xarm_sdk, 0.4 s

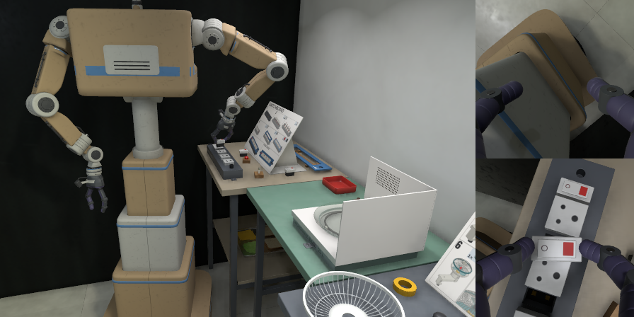R 281 -297 967, 46 28 -84, 51 -86 -1, 37, tips 0 -26 145, 0 29 146. L -56 224 757, -18 -2 -98, 53 84 -11, 58, tips 0 38 146, 0 -37 147. Base. Camera -1364 -357 1454, 94 -2 -34, -1 -100 1
right.set_servo_cartesian([280.5, -296.8, 967.3, -179.5, -33.0, 30.5])
right.set_gripper_position(253)
right.move_thumb(0.0, -25.5, 145.0)
right.move_index(0.0, 28.5, 145.9)
left.set_servo_cartesian([-55.7, 224.1, 756.9, -173.5, -7.9, 146.9])
left.set_gripper_position(392)
left.move_thumb(0.0, 37.7, 146.3)
left.move_index(0.0, -37.0, 146.7)
base.move(0.0, 0.0, 0.0)

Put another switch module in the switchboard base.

right.set_servo_cartesian([287.3, -295.1, 955.0, -179.9, -32.7, 16.1])
right.set_gripper_position(152)
right.move_thumb(0.0, 10.5, 126.0)
right.move_index(0.0, -24.7, 114.1)
left.set_gripper_position(396)
left.move_thumb(0.0, 38.3, 145.9)
left.move_index(0.0, -38.1, 146.7)
